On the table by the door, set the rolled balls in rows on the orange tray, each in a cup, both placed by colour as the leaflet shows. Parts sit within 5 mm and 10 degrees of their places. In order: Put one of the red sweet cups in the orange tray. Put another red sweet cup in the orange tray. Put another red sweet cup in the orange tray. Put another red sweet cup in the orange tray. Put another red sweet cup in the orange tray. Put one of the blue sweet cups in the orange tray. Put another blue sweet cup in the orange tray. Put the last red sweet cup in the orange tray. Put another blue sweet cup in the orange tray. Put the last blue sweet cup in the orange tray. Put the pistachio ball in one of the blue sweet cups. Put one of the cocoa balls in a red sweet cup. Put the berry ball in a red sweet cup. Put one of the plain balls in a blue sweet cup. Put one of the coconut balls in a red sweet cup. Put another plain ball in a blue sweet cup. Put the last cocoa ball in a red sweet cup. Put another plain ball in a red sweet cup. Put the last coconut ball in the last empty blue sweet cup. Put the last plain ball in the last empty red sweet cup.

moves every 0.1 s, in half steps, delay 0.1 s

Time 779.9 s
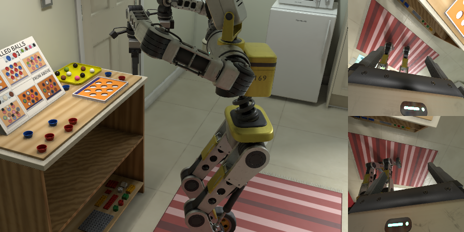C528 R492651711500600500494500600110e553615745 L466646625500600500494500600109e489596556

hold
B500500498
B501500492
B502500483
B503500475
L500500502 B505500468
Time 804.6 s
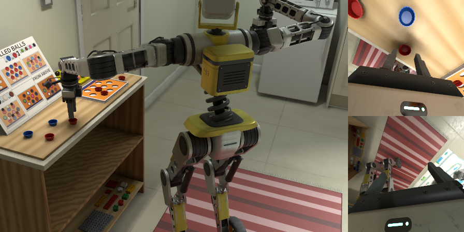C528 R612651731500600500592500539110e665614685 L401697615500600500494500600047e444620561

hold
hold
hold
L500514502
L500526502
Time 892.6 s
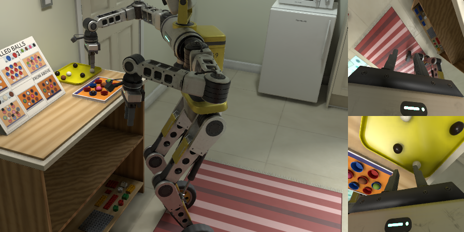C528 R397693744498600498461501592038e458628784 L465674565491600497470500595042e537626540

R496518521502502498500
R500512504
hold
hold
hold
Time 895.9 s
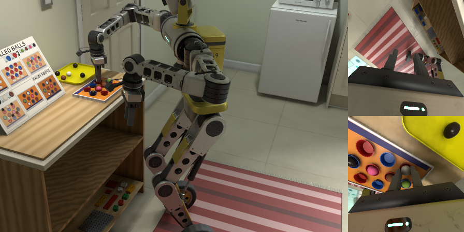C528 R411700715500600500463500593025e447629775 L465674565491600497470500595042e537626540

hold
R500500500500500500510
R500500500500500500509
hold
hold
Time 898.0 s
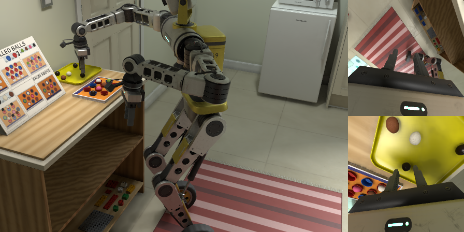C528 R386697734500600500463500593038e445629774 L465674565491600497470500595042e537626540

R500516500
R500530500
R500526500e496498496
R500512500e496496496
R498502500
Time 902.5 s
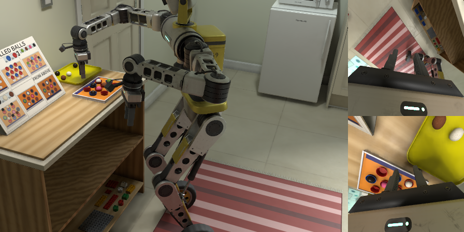C528 R390693711500600500463500593038e438628765 L465674565491600497470500595042e537626540

R416500542e478498468
R418502541e478498464
R424506537e479504460
R437510531
R458514521
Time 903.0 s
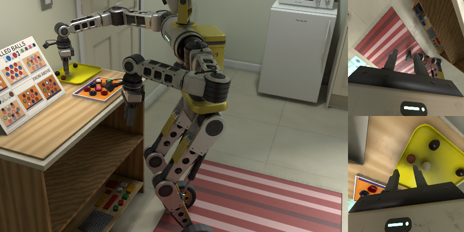C528 R368694722500600499463501593038e432629756 L465674565491600497470500595042e537626540

R483516508
R496510500
hold
R500502500
hold
hold
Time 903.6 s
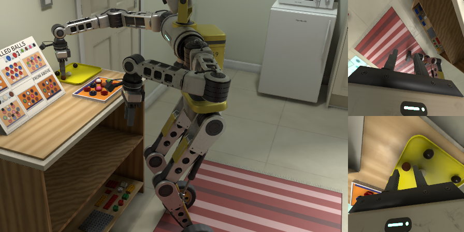C528 R364697724500600500463500593038e430631751 L465674565491600497470500595042e537625540

R500516500
R500530500
R500526500
R498512500
hold
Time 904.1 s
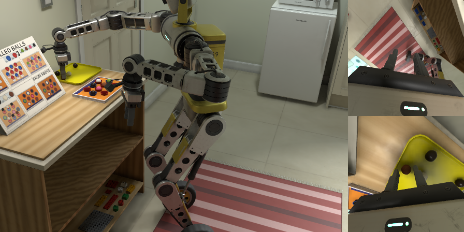C528 R364701724500600500463500593038e430633751 L465674565491600497470500595042e537625540

hold
R500500500500500500484
hold
hold
hold
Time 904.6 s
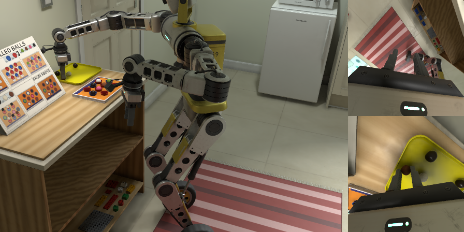C528 R364702724500600500463500593024e430633750 L465674565491600497470500595042e537625540

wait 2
R502486498
R504470496
R520458484
R540458465
R559472449e511478527
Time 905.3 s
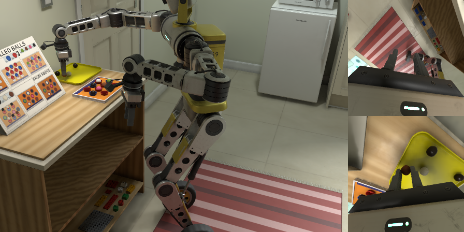C528 R367695721500600500463500593024e431631753 L465674565491600497470500595042e537625540

R571488438
R577496431
R578498429
R579502431
R577506433
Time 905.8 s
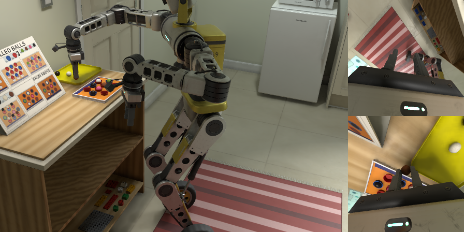C528 R387692703499600500463500593024e433628758 L465674565491600497470500595042e537625540

R568514440e492502487
R553524452e492502487
R529530473
R509530491
R502524500
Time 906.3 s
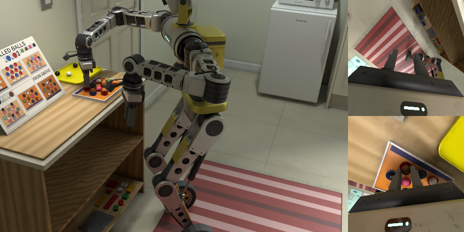C528 R401698691500600500463500593024e432629755 L465674565491600497470500595042e537626540

R500516500
R500508500
hold
hold
R500500500500500500510
hold
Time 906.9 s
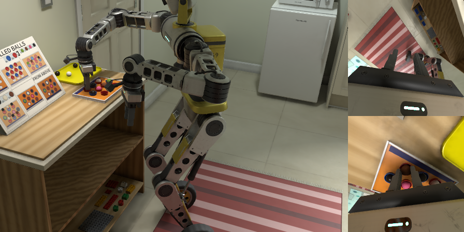C528 R401701691500600500463500593024e432631755 L465674565491600497470500595042e537626540

hold
hold
R500498500
R498484502
R497468508
R486464536
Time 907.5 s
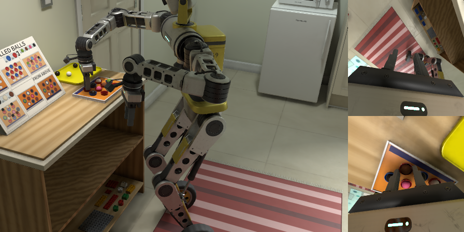C528 R401699691500600500463500593034e432630755 L465674565491600497470500595042e537626540

R473470565500500500504
R465484582
R464496589
R462500591e529496539
R462500591e524490532
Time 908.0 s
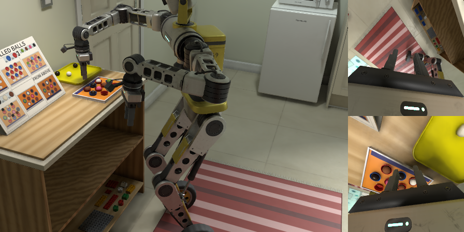C528 R394693708500600500463500593038e438628765 L465674565491600497470500595042e537626540

R462500591
R462500591
R462500593
R462500591
R462500591
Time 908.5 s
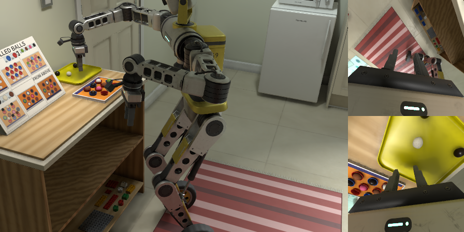C528 R383693734500600500463500593038e444628772 L465674565491600497470500595042e537626540

R462500591
R462502591
R464504589
R468510574e486502483
R474516555e484504480
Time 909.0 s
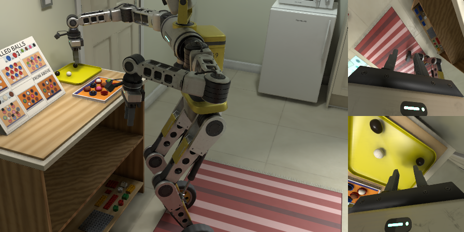C528 R373693759500600499463501593038e443629772 L465674565491600497470500595042e537626540

R485516530e486506485
R495514509
R500508500
hold
R500500500
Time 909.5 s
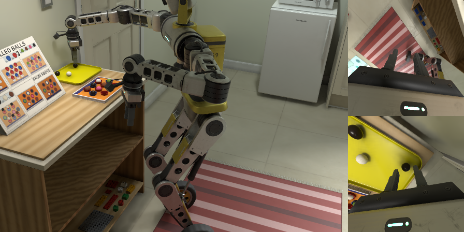C528 R369697767500600500463500593038e441630769 L465674565491600497470500595042e537626540

hold
R500502500
R500516500
R500528500
R500524498
R500512498
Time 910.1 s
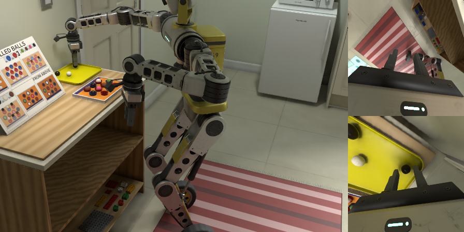C528 R369701767500600500463500593038e440632768 L465674565491600497470500595042e537626540

R500504500
hold
hold
R500500500500500500483
hold
hold
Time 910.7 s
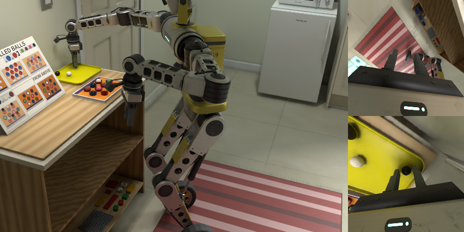C528 R369702767500600500463500593025e440632768 L465674565491600497470500595042e537626540

hold
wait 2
R500486500
R504470498
R520458482
R540456461
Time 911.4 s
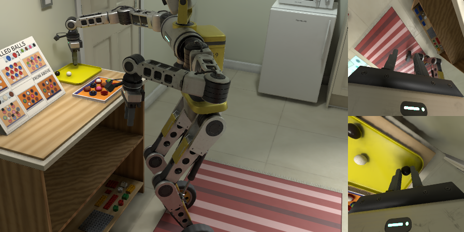C528 R370698766500600500463500593025e441631769 L465674565491600497470500595042e537626540

R558470445
R571488432
R578496425
R580500424e531492527
R580502426
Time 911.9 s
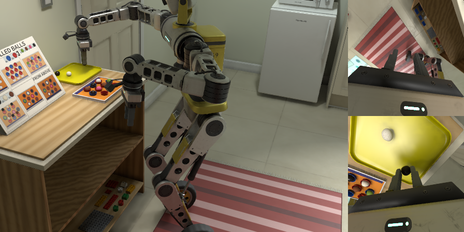C528 R388692749499600501463499593025e452628780 L465674565491600497470500595042e537626540

R578502427
R578502425
R578502425
R578500425
R578500425
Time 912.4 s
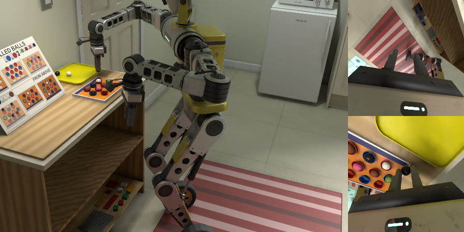C528 R410692729499600500463499593025e457627783 L465674565491600497470500595042e537626540

R578502425e478498486
R576506425e471498479
R567514436e469506475
R555524450e471510477
R531532470e480510484
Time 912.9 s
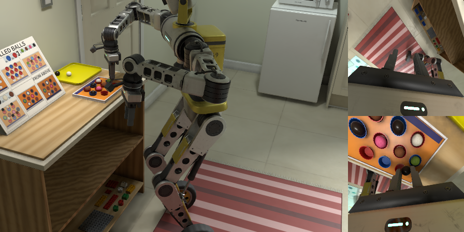C528 R430694709499600500463499593025e451628779 L465674565491600497470500595042e537626540

R509532491
R500524500
R500516500
hold
hold
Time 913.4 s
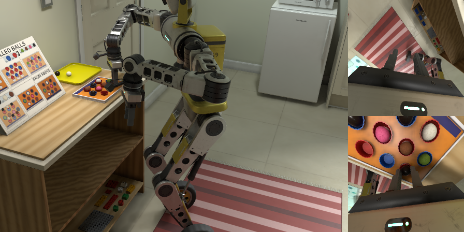C528 R433701707500600500463500593025e448630776 L465674565491600497470500595042e537626540

hold
R498500500500500500510
hold
R500500500
hold
R500490502
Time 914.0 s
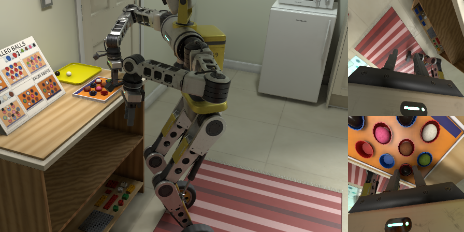C528 R432701707500600500463500593035e448630776 L465674565491600497470500595042e537626540

R498474502
R481466508
R450468522
R427476534500500500503
R416488540
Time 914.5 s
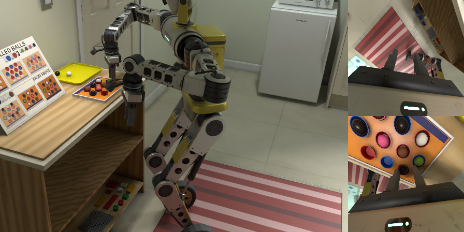C528 R427694709500600500463500593035e449628777 L465674565491600497470500595042e537626540

R412498540
R412500540
R410500542
R410500542
R412500540e475494479
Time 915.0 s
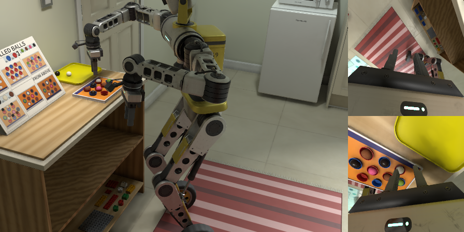C528 R403693721500600500463500593038e448628776 L465674565491600497470500595042e537626540

R412500540
R410500540
R410502540
R420508537
R435514530
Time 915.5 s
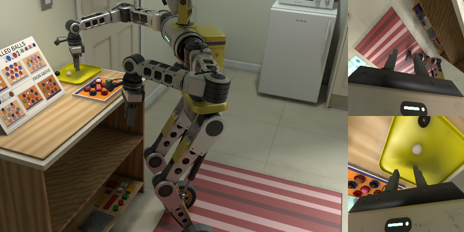C528 R378693732500600499463501593038e440628768 L465674565491600497470500595042e537626540

R456518519
R481516508
R496512502
R500506500
hold
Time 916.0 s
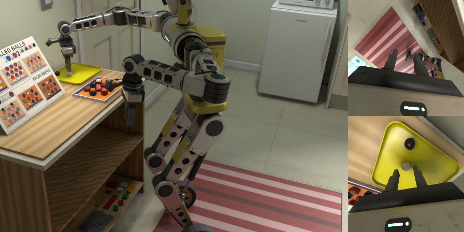C528 R368697737500600500463500593038e435630761 L465674565491600497470500595042e537626540

hold
hold
R500516500
R500530500
R500526498
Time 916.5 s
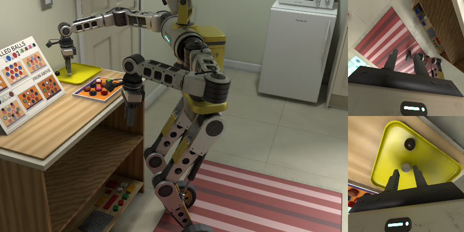C528 R368699737500600500463500593038e435631761 L465674565491600497470500595042e537626540

R500512498
R500504500
hold
hold
R502500500500500500484
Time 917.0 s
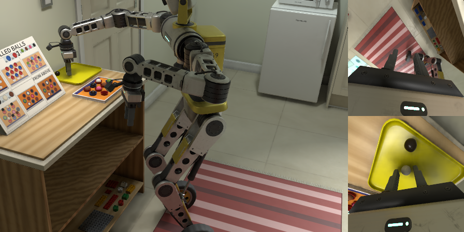C528 R368702737500600500463500593038e435633760 L465674565491600497470500595042e537626540

hold
R500500500
hold
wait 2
R500484500
R504468498
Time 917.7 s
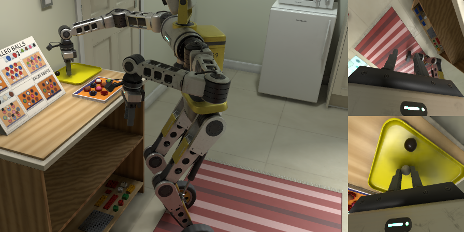C528 R368702737500600500463500593024e435633761 L465674565491600497470500595042e537626540

R522458485e512474521
R543458469
R563470455
R578488445
R584496442
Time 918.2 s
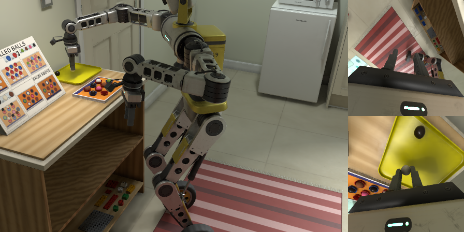C528 R377692730499600500463500593024e439628767 L465674565491600497470500595042e537626540

R586498440
R586500440
R586502440e505494507
R586502440
R586500438
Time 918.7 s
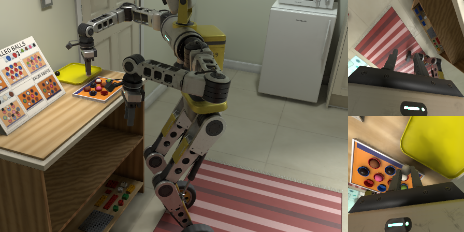C528 R401692714499600500463500593024e443627772 L465674565491600497470500595042e537626540

R588502438
R584504440
R573514449
R558526459
R534532476
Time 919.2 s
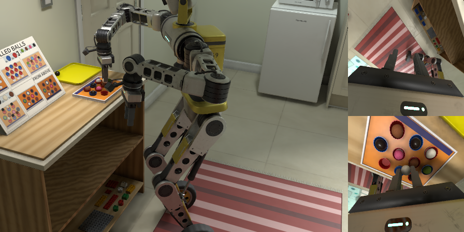C528 R424693698499600500463499593024e440628768 L465674565491600497470500595042e537626540

R511530493e495508494
R502524500e498502496
R498514500
R498506500
R500502500
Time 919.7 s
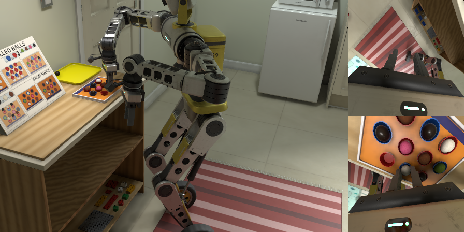C528 R428700695500600500463500593024e438631765 L465674565491600497470500595042e537626540

hold
hold
R500500500500500500510
hold
hold
hold
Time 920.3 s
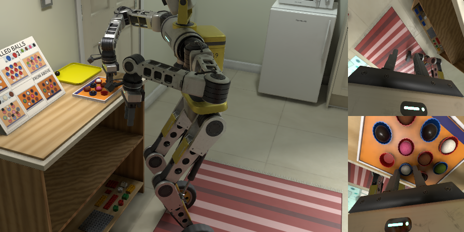C528 R428701695500600500463500593034e438631765 L465674565491600497470500595042e537626540

R500498500
R498482500
R493466505500502500500
R466464520498506502500
R436470535498506504504
